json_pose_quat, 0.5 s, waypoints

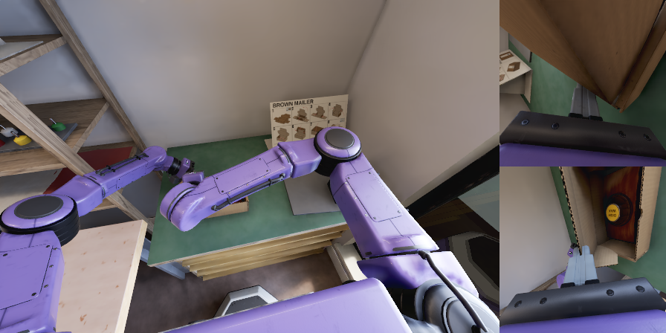R 468 74 229, 77 -1 -64, -64 1 -77, 2. L 605 98 66, -10 -71 -70, -8 71 -70, 0. Base. Head -11 49. Camera 125 -16 664, 65 -13 -75, -20 -98 0
{"right": {"position": [0.468, 0.074, 0.229], "rotation": [0.300, -0.634, 0.645, -0.304], "gripper": 0.002}, "left": {"position": [0.605, 0.098, 0.066], "rotation": [0.061, 0.019, -0.922, 0.383], "gripper": 0.000}, "base": [0.000, 0.000, 0.000], "head": [-0.199, 0.850]}

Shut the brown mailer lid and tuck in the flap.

{"right": {"position": [0.461, 0.073, 0.194], "rotation": [0.481, -0.509, 0.516, -0.494], "gripper": 0.000}, "left": {"position": [0.604, 0.098, 0.065], "rotation": [0.067, 0.017, -0.921, 0.383]}, "base": [0.000, 0.000, -0.001], "head": [-0.195, 0.850]}
